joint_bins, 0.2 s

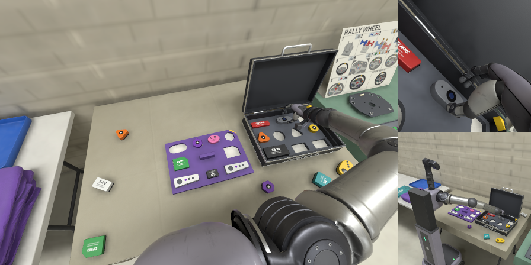R joints 120 81 18 66 1 -19 -80, 470 -562 67, 21 0 -98, 98 -6 21, 42, tips 13 12 105, 20 67 106, 6 67 105, -8 34 54. Torso joints 743. Base. Head -14 57. Camera 118 -20 662, 52 -13 -84, -25 -97 0

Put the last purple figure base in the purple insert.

198 134 70 140 100 125 144 133 128 128 128 128 128 128 128 128 128 128 128 128 128 128 128 128 128 128
